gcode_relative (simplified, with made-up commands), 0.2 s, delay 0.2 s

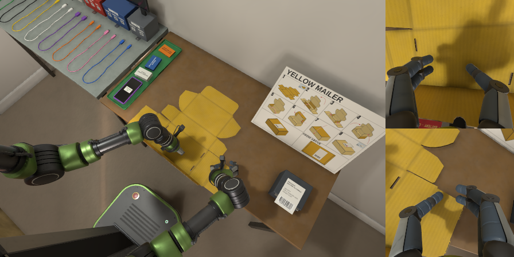R 530 -252 843, 62 7 -78, 45 -85 28, 23, tips 0 -21 144, 12 20 146, -12 19 145. L 476 -7 840, 25 14 -96, -14 -97 -18, 63, tips 0 40 146, 12 -39 146, -12 -39 146. Base. Camera 291 -267 1757, 29 24 -93, 59 -80 -2

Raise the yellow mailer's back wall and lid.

T1 G91 G1 X27.4 Y2.1 Z-0.1 A10.5 B4.2 C-8.9 S28.7
T2 G91 G1 X-9.2 Y-0.3 Z0.4 A2.1 B2.3 C-1.0 S62.6
